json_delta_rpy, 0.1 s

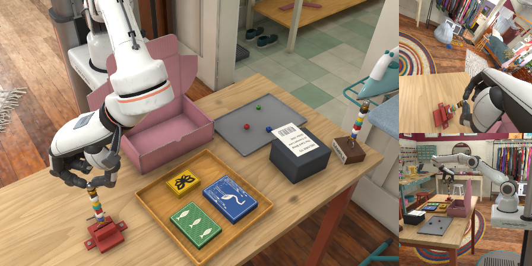R 655 -320 185, 0 -1 -100, -75 -66 1, 0, tips 20 51 155, 29 80 157, 9 63 108, -14 58 96, -31 56 86. Base. Camera 1176 -416 782, -59 42 -68, 58 81 0

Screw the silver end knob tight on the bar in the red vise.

{}
